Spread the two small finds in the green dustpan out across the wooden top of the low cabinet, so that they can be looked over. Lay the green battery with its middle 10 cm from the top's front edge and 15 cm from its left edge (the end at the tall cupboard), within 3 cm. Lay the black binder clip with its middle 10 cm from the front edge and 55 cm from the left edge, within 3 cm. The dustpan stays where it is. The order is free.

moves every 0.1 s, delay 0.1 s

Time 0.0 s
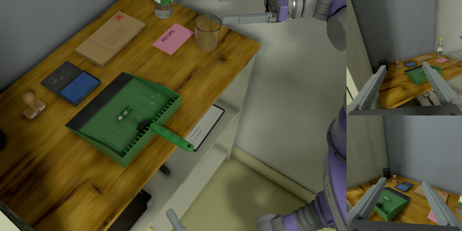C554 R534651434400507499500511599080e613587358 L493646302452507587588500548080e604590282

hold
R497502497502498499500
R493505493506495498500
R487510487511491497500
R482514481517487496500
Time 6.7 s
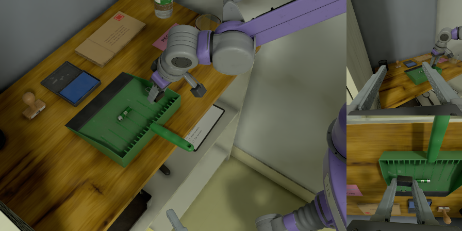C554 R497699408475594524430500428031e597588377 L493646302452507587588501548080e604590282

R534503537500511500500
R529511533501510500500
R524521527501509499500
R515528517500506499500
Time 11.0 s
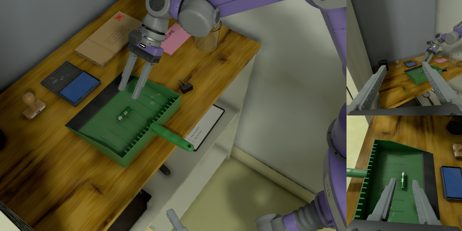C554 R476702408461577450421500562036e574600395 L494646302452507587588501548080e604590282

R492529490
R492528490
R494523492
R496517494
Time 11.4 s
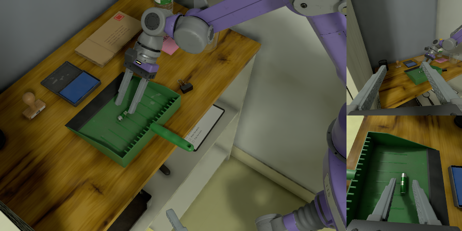C554 R472713404461577449421500561036e568605396 L493646302452507587588501548080e604590282

R497512496
R498506498
hold
hold
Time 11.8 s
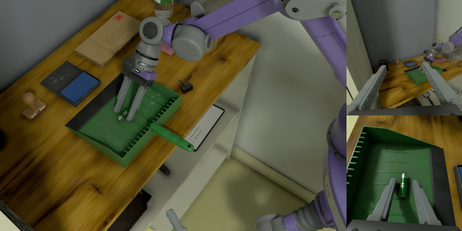C554 R471717403461577449421500561036e565608397 L493646302452507587588501548080e604590282

R500500500500500500464
hold
hold
hold
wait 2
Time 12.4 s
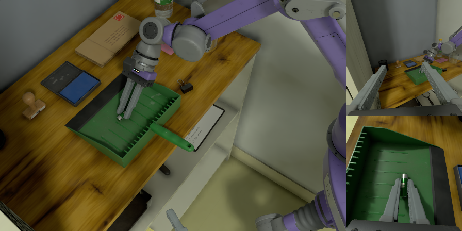C554 R471717403461577449421500561013e565608397 L493646302452507587588501548080e604590282

R500496500
R500488500
R500477500
R500465500
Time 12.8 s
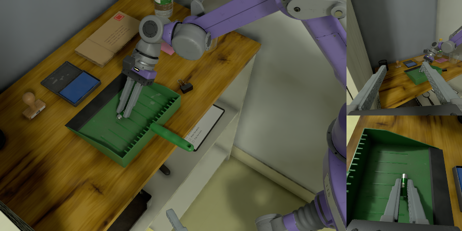C554 R471715403461577449421500561013e566607397 L493646302452507587588501548080e604590282

R501462500
R501468500
R500479500
hold
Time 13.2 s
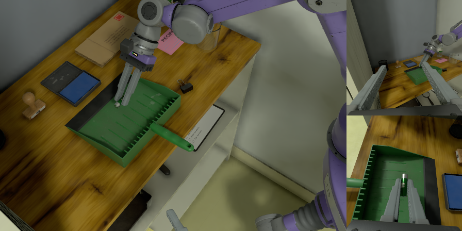C554 R472701403461577449421500561013e573601393 L493646302452507587588501548080e604590282

R499498500
hold
hold
R497500492500502500500
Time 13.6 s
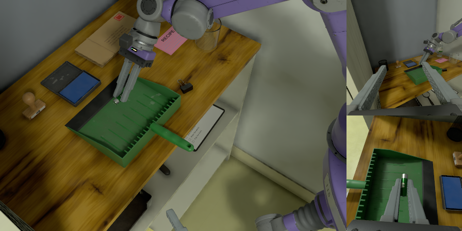C554 R471699403461577449421500561013e574600393 L493646302452507587588501548080e604590282

R494500482500504500500
R489500469500508500500
R485500459500512500500
R483500454500516500500
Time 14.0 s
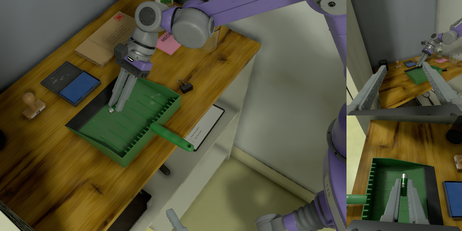C554 R468699393457577453426500567013e575599390 L493646302452507587588501548080e604590282

R483499453500517500500
R483499453500518500500
R483500454500518500500
R484501454500517501500
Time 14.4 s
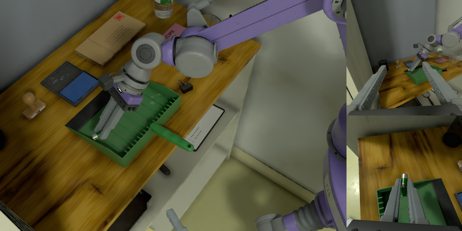C554 R460699373447577465445500584013e578596381 L493646302452507587588501548080e604590282

R484502454500516501500
R485510459500515500500
R487520466500512500500
R492528478500507500500
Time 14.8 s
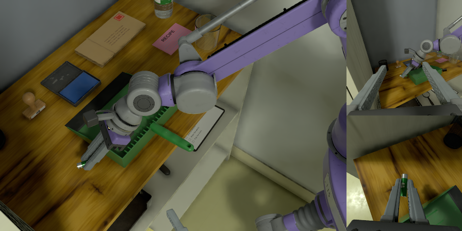C554 R454702355440577478466500594013e576597374 L493646302452507587588501548080e604590282

R497531488
R500528496
R500523499
R500518500
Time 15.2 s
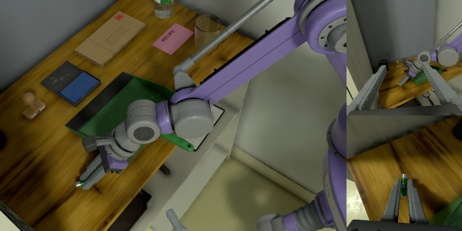C554 R452714350439577481469500595013e568602371 L493646302452507587588501548080e604590282

R500513501500500500517
R501507501
hold
R500500500
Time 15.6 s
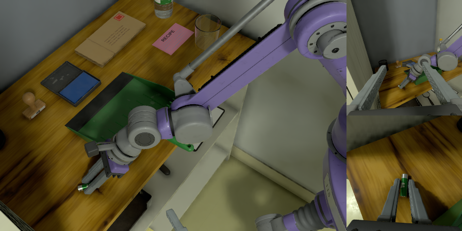C554 R452718351439577481469500595025e565605371 L493646302452507587588501548080e604590282

hold
hold
hold
R502492500
R504483501
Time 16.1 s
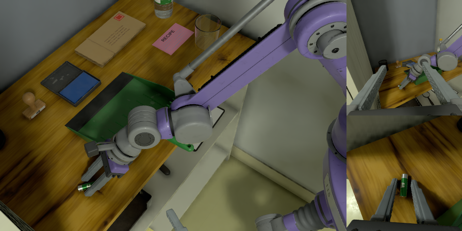C554 R452718351439577481469500595030e565605371 L493646302452507587588501548080e604590282

R507471502
R509462503500500500515
R514457504
R518457504499500500540
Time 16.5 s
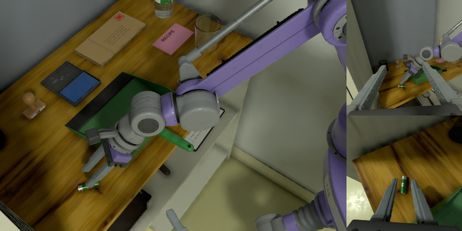C554 R456705352439577481469500595031e573599372 L493646302452507587588501548080e604590282

R524460505
R529464505500500500527
R530471505
R528477504
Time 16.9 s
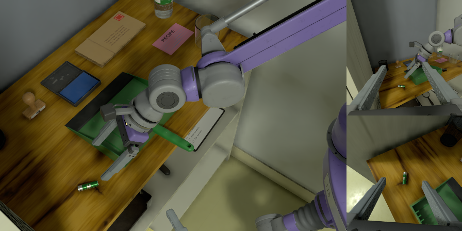C554 R466688354439577480469500595080e590590374 L493646302452507588588501548080e604590282

R521485504
R514491503
R507496501
hold
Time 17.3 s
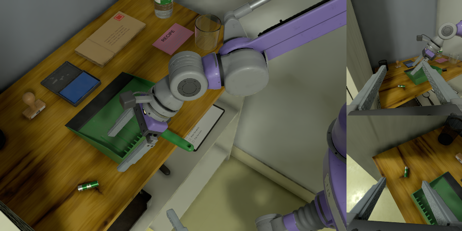C554 R475682355439577480469500595080e602587375 L493646302452507587588501548080e604590282

hold
hold
R500500500
hold
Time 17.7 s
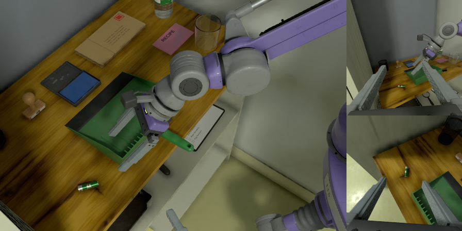C554 R475682355439577480469500595080e603586375 L493646302452507587588501548080e604590282

hold
hold
hold
hold
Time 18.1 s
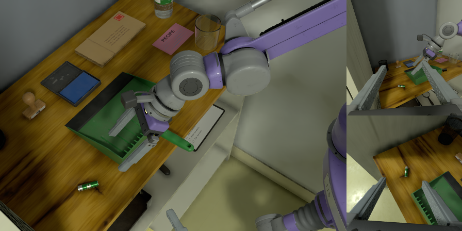C554 R475682355439577480469500595080e603586375 L493646302452507587588501548080e604590282

hold
hold
hold
hold
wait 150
done
